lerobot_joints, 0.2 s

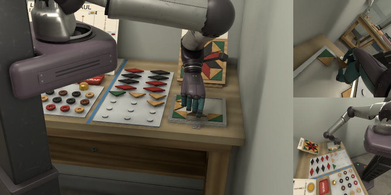R joints 37 101 61 83 83 -99 2, 462 -72 19, -2 -2 -100, -66 -75 3, 16, tips 17 24 107, 17 68 108, 6 43 69, -10 41 62, -21 39 56. Torso joints 901. Base. Camera -315 -735 608, 57 68 -46, 76 -65 0
{"j1.pos": 37.2, "j2.pos": 100.8, "j3.pos": 61.4, "j4.pos": 82.6, "j5.pos": 82.9, "j6.pos": -99.2, "j7.pos": 1.7, "grip.pos": 17, "thumb_x.pos": 17.2, "thumb_y.pos": 24.4, "thumb_z.pos": 106.6, "index_x.pos": 17.1, "index_y.pos": 67.7, "index_z.pos": 108.0, "middle_x.pos": 6.3, "middle_y.pos": 43.4, "middle_z.pos": 69.3, "ring_x.pos": -9.8, "ring_y.pos": 41.1, "ring_z.pos": 61.6, "little_x.pos": -21.0, "little_y.pos": 39.4, "little_z.pos": 55.9, "t1.pos": 901.4, "forward.pos": 0.0, "left.pos": 0.0, "turn_left.pos": 0.0}

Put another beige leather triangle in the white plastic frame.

{"j1.pos": 37.5, "j2.pos": 100.9, "j3.pos": 61.6, "j4.pos": 82.0, "j5.pos": 83.3, "j6.pos": -99.0, "j7.pos": 2.2, "grip.pos": 15, "thumb_x.pos": 17.0, "thumb_y.pos": 25.4, "thumb_z.pos": 105.9, "index_x.pos": 17.1, "index_y.pos": 65.0, "index_z.pos": 107.1, "middle_x.pos": 6.2, "middle_y.pos": 43.4, "middle_z.pos": 69.8, "ring_x.pos": -9.9, "ring_y.pos": 41.3, "ring_z.pos": 61.5, "little_x.pos": -20.6, "little_y.pos": 39.4, "little_z.pos": 55.9, "t1.pos": 901.4, "forward.pos": -0.1, "left.pos": 0.0, "turn_left.pos": 0.0}
